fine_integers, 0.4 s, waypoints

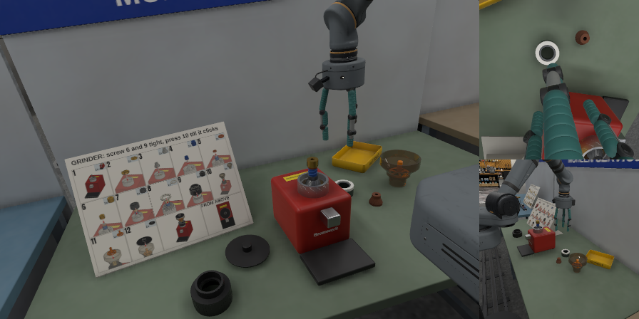R 541 39 205, -1 -1 -100, -56 -83 1, 70. Base. Camera -139 465 542, 88 -18 -44, -25 -96 -12
54065,3930,20535,29921,-9255,-132,7034,0,0,0

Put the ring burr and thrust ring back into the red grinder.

55907,1687,11709,31342,-663,21,7037,12,-19,5
